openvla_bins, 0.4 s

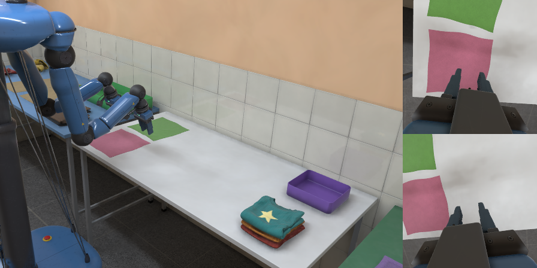R -272 -21 1964, 11 77 62, 73 36 -58, 40. L -444 -96 2114, 20 82 54, 70 26 -66, 40. Base. Camera 953, 5 -91 -40

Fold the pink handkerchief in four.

128 128 128 128 128 128 109 128 128 128 128 128 128 109 127 154 128
